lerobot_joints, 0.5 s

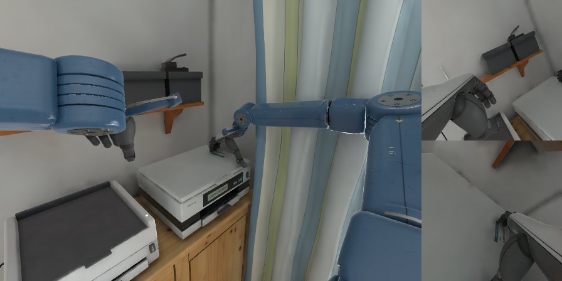R joints -5 110 -3 94 93 -49 18, 669 -737 182, -5 -10 -99, 98 -17 -3, 136, tips 22 -53 149, 30 185 148, 6 184 149, -18 186 143, -44 180 115. L joints 127 9 -92 114 58 -78 108, 605 -246 409, 42 -29 -86, -87 13 -47, 40, tips 21 -36 177, 30 -97 178, 6 -97 178, -18 -98 173, -39 -101 155. Torso joints 792. Camera 123 -73 587, 67 -67 -33, -71 -71 0
{"right_j1.pos": -4.6, "right_j2.pos": 110.3, "right_j3.pos": -2.5, "right_j4.pos": 94.0, "right_j5.pos": 93.0, "right_j6.pos": -48.9, "right_j7.pos": 18.0, "right_grip.pos": 100, "right_thumb_x.pos": 21.6, "right_thumb_y.pos": -52.6, "right_thumb_z.pos": 149.0, "right_index_x.pos": 29.8, "right_index_y.pos": 184.6, "right_index_z.pos": 147.6, "right_middle_x.pos": 5.9, "right_middle_y.pos": 184.1, "right_middle_z.pos": 149.1, "right_ring_x.pos": -17.9, "right_ring_y.pos": 185.6, "right_ring_z.pos": 143.2, "right_little_x.pos": -44.4, "right_little_y.pos": 179.7, "right_little_z.pos": 115.4, "left_j1.pos": 127.3, "left_j2.pos": 9.5, "left_j3.pos": -91.6, "left_j4.pos": 113.7, "left_j5.pos": 57.9, "left_j6.pos": -77.6, "left_j7.pos": 108.0, "left_grip.pos": 29, "left_thumb_x.pos": 21.2, "left_thumb_y.pos": -35.7, "left_thumb_z.pos": 177.0, "left_index_x.pos": 29.7, "left_index_y.pos": -96.7, "left_index_z.pos": 178.3, "left_middle_x.pos": 5.9, "left_middle_y.pos": -96.9, "left_middle_z.pos": 177.9, "left_ring_x.pos": -17.6, "left_ring_y.pos": -97.8, "left_ring_z.pos": 172.6, "left_little_x.pos": -39.3, "left_little_y.pos": -101.0, "left_little_z.pos": 155.0, "t1.pos": 791.6}

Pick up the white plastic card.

{"right_j1.pos": 10.8, "right_j2.pos": 115.6, "right_j3.pos": -20.2, "right_j4.pos": 103.8, "right_j5.pos": 92.6, "right_j6.pos": -47.5, "right_j7.pos": 25.2, "right_grip.pos": 100, "right_thumb_x.pos": 21.4, "right_thumb_y.pos": -52.9, "right_thumb_z.pos": 149.1, "right_index_x.pos": 29.9, "right_index_y.pos": 184.1, "right_index_z.pos": 147.5, "right_middle_x.pos": 6.0, "right_middle_y.pos": 182.1, "right_middle_z.pos": 150.4, "right_ring_x.pos": -17.9, "right_ring_y.pos": 185.6, "right_ring_z.pos": 143.1, "right_little_x.pos": -44.6, "right_little_y.pos": 179.8, "right_little_z.pos": 115.1, "left_j1.pos": 127.3, "left_j2.pos": 9.3, "left_j3.pos": -91.5, "left_j4.pos": 113.5, "left_j5.pos": 58.0, "left_j6.pos": -77.6, "left_j7.pos": 107.8, "left_grip.pos": 30, "left_thumb_x.pos": 21.6, "left_thumb_y.pos": -35.4, "left_thumb_z.pos": 177.2, "left_index_x.pos": 29.7, "left_index_y.pos": -96.7, "left_index_z.pos": 178.4, "left_middle_x.pos": 5.4, "left_middle_y.pos": -97.2, "left_middle_z.pos": 177.8, "left_ring_x.pos": -17.6, "left_ring_y.pos": -98.4, "left_ring_z.pos": 172.6, "left_little_x.pos": -39.3, "left_little_y.pos": -101.1, "left_little_z.pos": 155.1, "t1.pos": 790.4}
